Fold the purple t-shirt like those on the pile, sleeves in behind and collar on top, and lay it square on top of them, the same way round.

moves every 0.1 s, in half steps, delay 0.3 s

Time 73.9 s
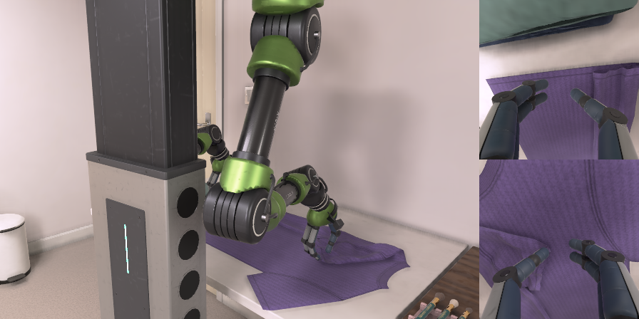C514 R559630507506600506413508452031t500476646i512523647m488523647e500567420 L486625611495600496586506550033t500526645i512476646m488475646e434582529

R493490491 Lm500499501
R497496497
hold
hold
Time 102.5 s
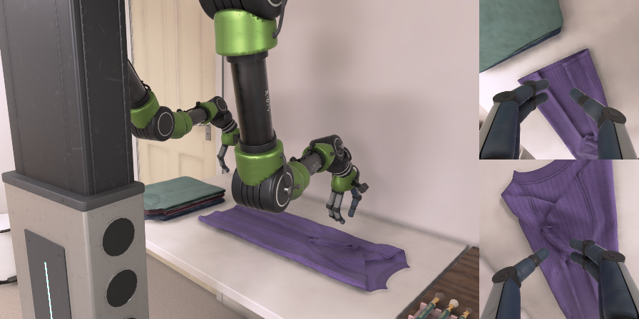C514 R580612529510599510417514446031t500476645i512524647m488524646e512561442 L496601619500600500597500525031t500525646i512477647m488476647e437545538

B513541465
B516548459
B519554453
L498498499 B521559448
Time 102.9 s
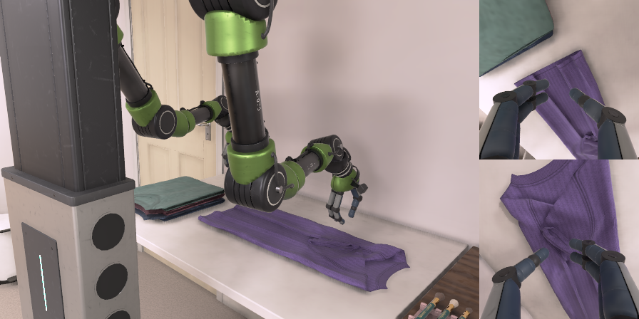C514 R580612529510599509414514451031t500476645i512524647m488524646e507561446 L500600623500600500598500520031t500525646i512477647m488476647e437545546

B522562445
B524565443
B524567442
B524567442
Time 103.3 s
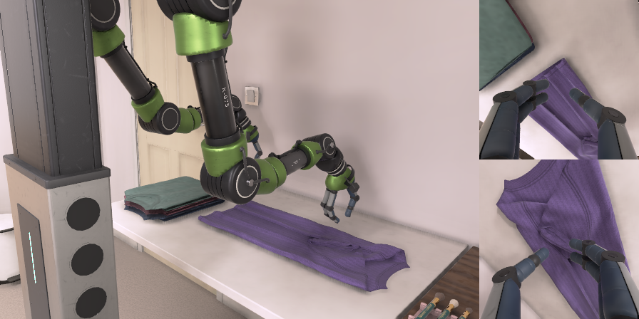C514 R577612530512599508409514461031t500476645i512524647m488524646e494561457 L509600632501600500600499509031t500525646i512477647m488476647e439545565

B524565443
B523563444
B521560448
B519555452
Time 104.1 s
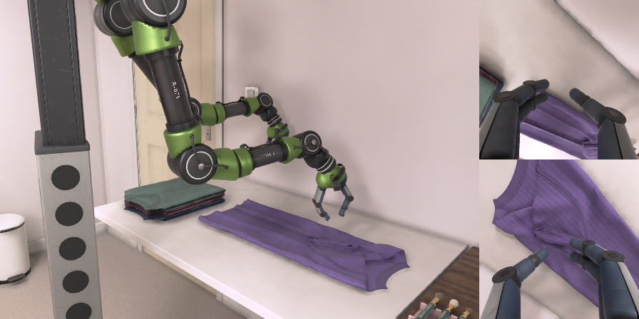C514 R572612533514599503401514494031t500476645i512524647m488524646e470561490 L542601653500600499597500475031t500525646i512477647m488476647e452545610

B506517485
hold
hold
hold
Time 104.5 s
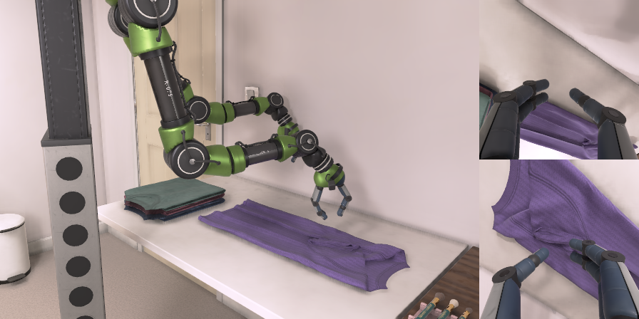C514 R571612534514599502401514503031t500476645i512524647m488524646e466561500 L552601656500600499594500466031t500525646i512477647m488476647e459546622

hold
hold
hold
R468500518498498501500 L481508491500504500500
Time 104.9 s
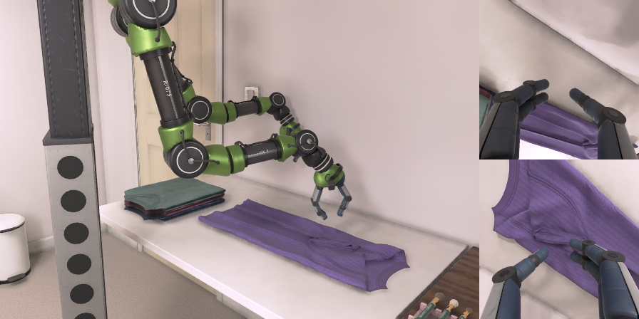C514 R571612534514599502401514504031t500476645i512524647m488524646e465561501 L554600656500600500594500465031t500525646i512477647m488476647e459546623

R435500533499496502500 L462512477500510500500
R409502545499496504500 L446518465500514500500
R404502548499496504500 L442518464500514500500
R405504548499496504500 L445520466500514500500
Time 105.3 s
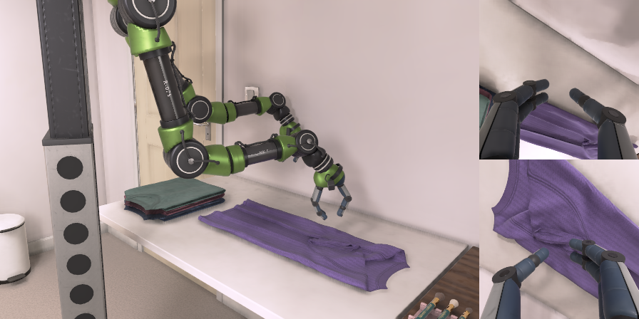C514 R571612534514599502401514504031t500476645i512524647m488524646e465561501 L553601656500600500594500465031t500525646i512477647m488476647e459546623

R408506549497494505500 L447522467500514500500
R410508549 L452524470500514500500
R412508548499494504500 L452524470500514500500
R412508548499496504500 L454522471500512500500
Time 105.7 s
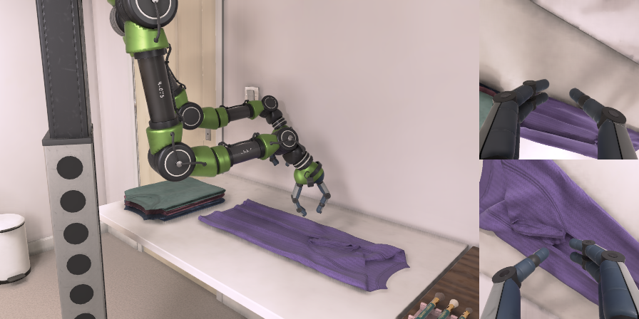C514 R555613542512599501401512501031t500476645i512524647m488524646e456563499 L544604650500600500590500457031t500525646i512477647m488476647e451552619

R414510547499494504500 L455522473500512500500
R414510547499496504500 L457522475501512502500
R416512547499494504500 L462522477501512502500
R418512546499496504500 L465522479498510501500
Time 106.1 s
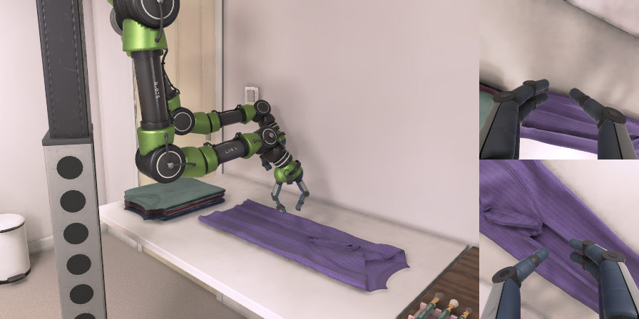C514 R540614551510600500400510498031t500476645i512524647m488524646e449563497 L536608646501600500587499450031t500525646i512477647m488476647e443556615

R420512548499494504500 L467524478498510501500
R419512546499494504500 L467524480500510500500
R421512545 L467524480500510500500
R421512545501496504500 L468522482500510500500
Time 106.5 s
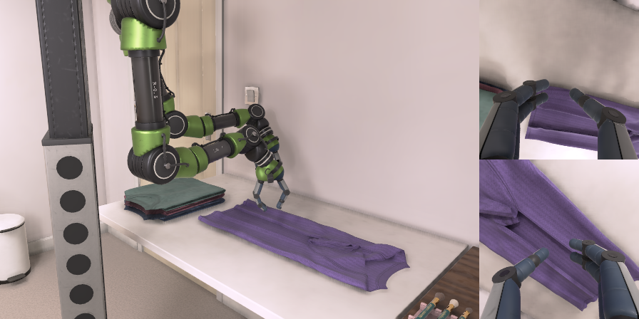C514 R526616559508600500400508495031t500476645i512524647m488524646e446563494 L530612642500600500583500445031t500525646i512477647m488476647e438558612

R424514547501496504500 L470522482500508500500
R426516546500494506500 L470524482500508500500
R428516546 L472524481500508500500
R430518545499494504500 L472526483500508500500
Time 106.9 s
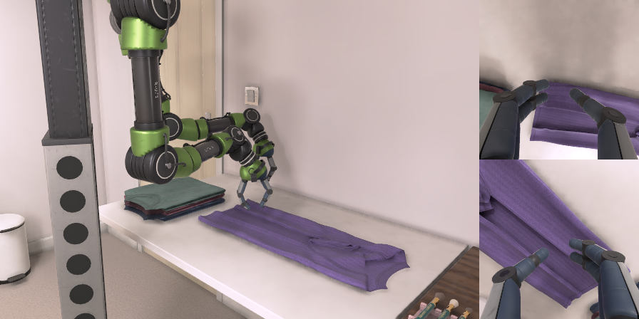C514 R513618568506600499400506492031t500476645i512524647m488524646e446563494 L525616639500600500580500440031t500525646i512477647m488476647e433560610

R430518545501494504500 L475524484500508500500
R430520545501494504500 L475526484500508500500
R432522544 L475524486500508500500
R431524542501496504500 L478524488500508500500
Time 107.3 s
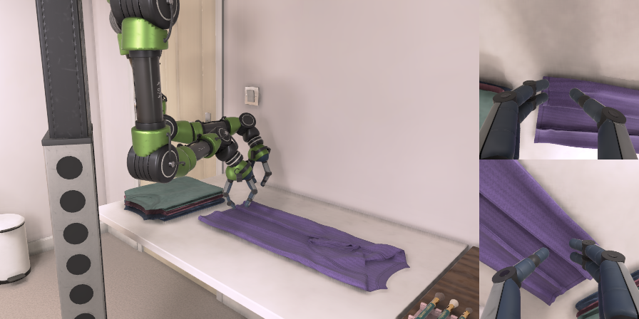C514 R502621575504600499401504490031t500476645i512524647m488524646e446563495 L520620636500600500577500436031t500525646i512477647m488476647e429561608

R433524542501494504500 L478526488500508500500
R435524543 L480526487500506500500
R437526543501494502500 L482526488500506500500
R439528542501496502500 L485526492500506500500
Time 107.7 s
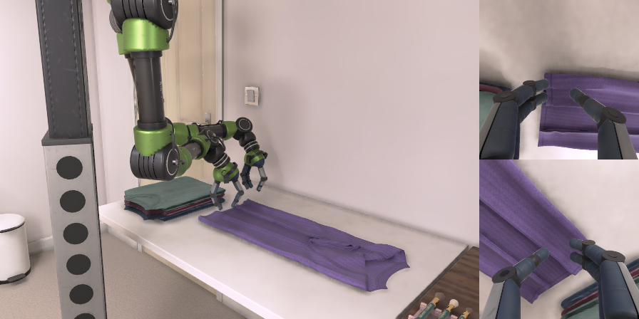C514 R489625584502600499401502487031t500476645i512524647m488524646e447563499 L516625634500600500574500433031t500525646i512477647m488476647e426562607

R443526539501494504500 L488524493500506500500
R458518527 L490518494
R477508513501498502500
hold
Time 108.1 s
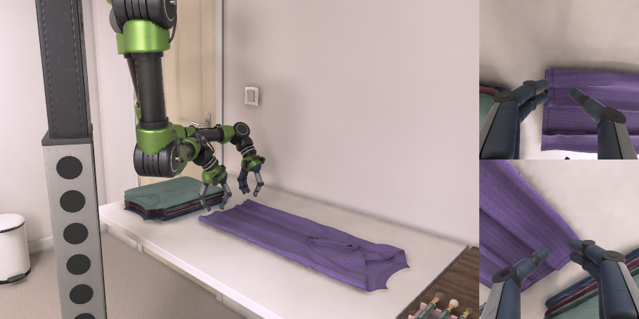C514 R479630591501600500401501484031t500476645i512524647m488524646e447563504 L513630632500600500571500430031t500525646i512477647m488476647e424562606

hold
hold
hold
hold
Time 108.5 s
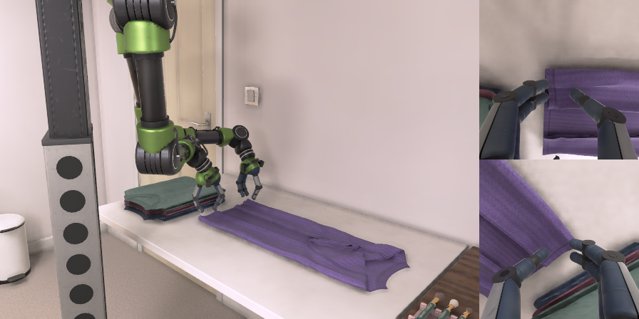C514 R473632595500600500402500482031t500476645i512524647m488524646e447563507 L512632632500600500570500429031t500525646i512477647m488476647e424562605

L499498498
R499498496
hold
hold
R499500498
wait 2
R499504498 L499504498
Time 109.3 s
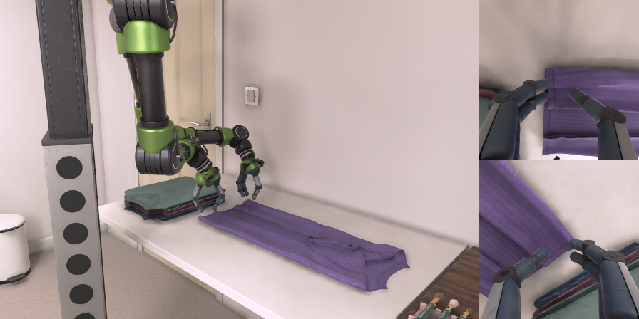C514 R474632595500600500402500482031t500476645i512524647m488524646e447563507 L512632632500600500570500429031t500525646i512477647m488476647e424562605

R498514499 L499512498
R498524499 L499522498
R498528499 L498528499
R498530499501500502500 L498530499502500499500
R498530501 L498528501
R500530500 L498528501502500501500
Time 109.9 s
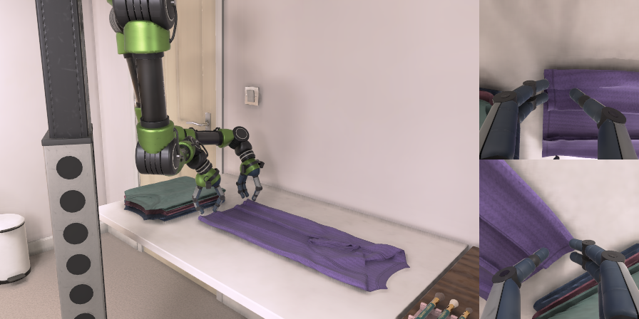C514 R474633595500600500402500482031t500476645i512524647m488524646e447563507 L512633632500600500570500429031t500525646i512477647m488476647e424562606

R499530498 L500528500
R499524498 L499524498
R497518497 L499518498
hold
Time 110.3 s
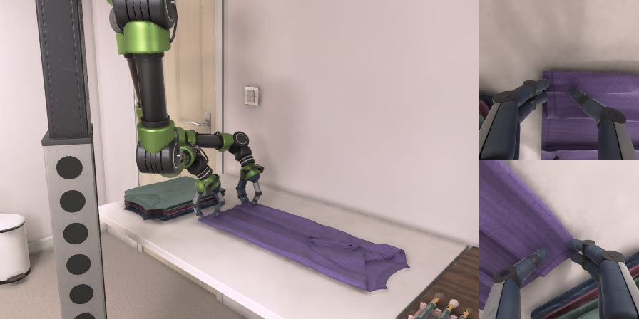C514 R473639595499600500402499482031t500476645i512524647m488524646e447562509 L512639632500600500570501429031t500525646i512477647m488476647e425562606

R499510498m500500501 L498508499
R499506498 L498506499
Lm500501501
R499504498 L498504499i500500501
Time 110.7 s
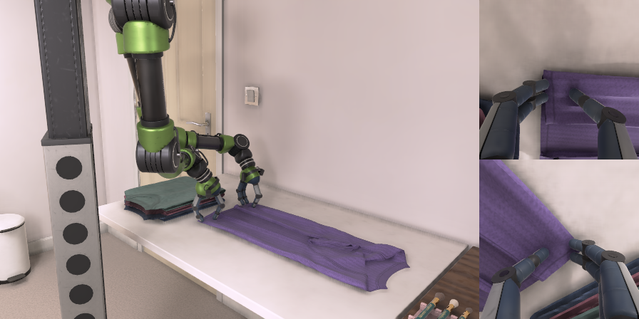C514 R473641595499600500402500482031t500475645i512523646m488523646e447562509 L512641632499600501570501429031t500524645i512476646m488476646e426561607

Ri500501500m500500501
Rt500499501 Lt500502501
Rm500500501
hold
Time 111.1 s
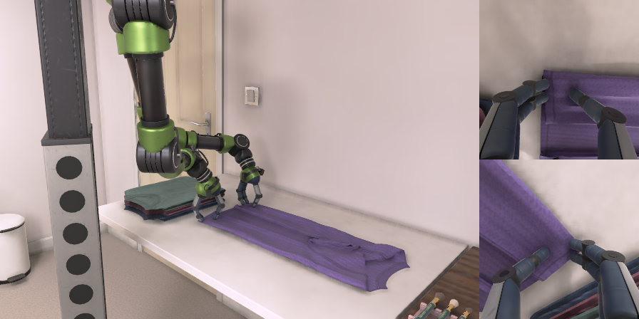C514 R473641595499600500402499482031t500476645i512523646m488524646e447562509 L512641632499600501570501429031t500524645i512476646m488476647e426562606

Lt500501500
L498506499
hold
Lm500501500
R501504498 L499504496
R503504497t500501500 L501504496
R506504498t500506498i500496499m500495499 L502504493t500495499i500505499m500505499
R506504498t500512496i500491498m500490497 L502504493t500488496i500510497m500510497
R506504498t500520492i500484495m500483494 L504504491t500480492i500517494m500517494
R506504498t500524489i500480493m500480493 L504504493t500475488i500520492m500520492
R506502498t500519491i500483494m500484494 L504502493t500480491i500517494m500517494
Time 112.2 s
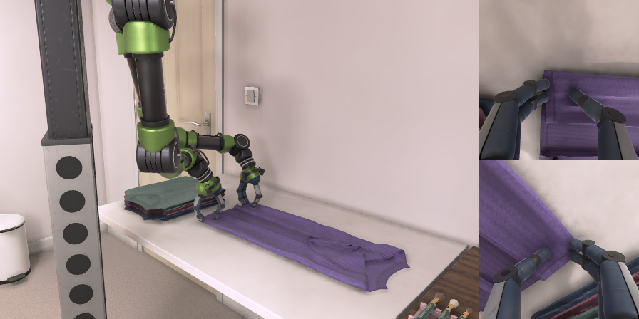C514 R474641595499600500402499482029t500478645i512523646m488523647e448562509 L512641632499600501570501429029t500524645i512477647m488477647e426562606

R506502500t500513494m500488496 L502500493t500488495i500512496m500511496
L502502493t500491497i500509498m500510498
R506502500t500514494i500487495m500488496 L502502493t500489495i500511496m500511496
R506504500t500515492i500486494m500487495 L504502493t500488495i500512496m500512496
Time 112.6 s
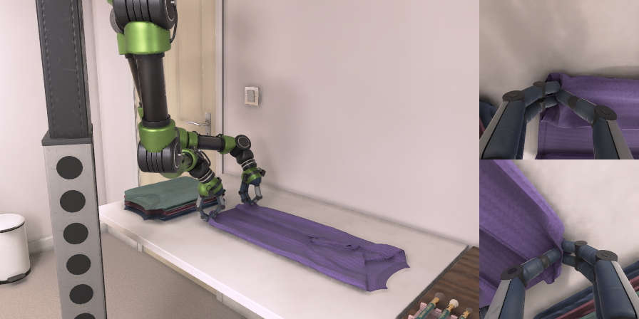C514 R475642595499600500402499482000t500493640i512511643m488509642e448562510 L513642631499600501570501429000t500504638i512493642m488493642e427562606

R508504500t500516492i500485494m500486495 L504504493t500487494m500513495
R506504500 L504504493t500486493i500513494m500513494
R506504498 L504504493t500485492i500514494m500514493
R504504499m500486494
